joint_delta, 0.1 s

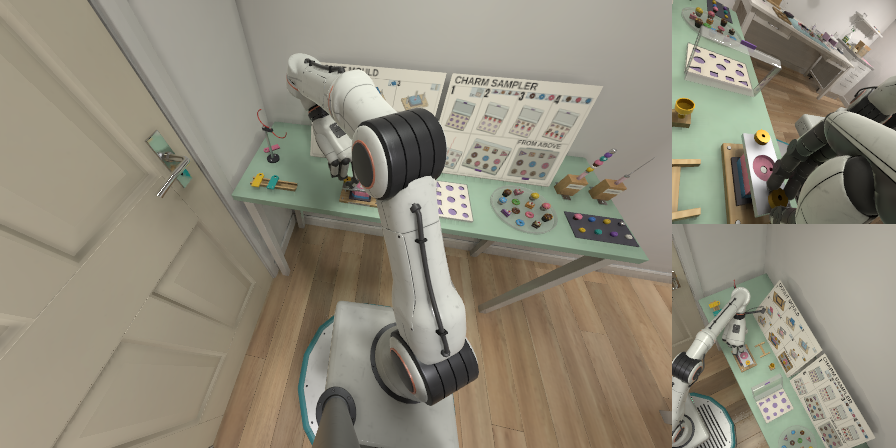R joints -31 35 70 -77 152 97, 529 198 72, -5 -5 -100, -66 -75 7, 14, tips 15 48 175, 35 82 178, 9 84 178, -15 61 80, -31 59 72. Torso joints 330. Base. Camera 12 167 584, 55 7 -83, 13 -99 0

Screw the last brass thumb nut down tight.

R501499502502500502502t500499500i500501500m500502500r500500500l501500500 B500500500
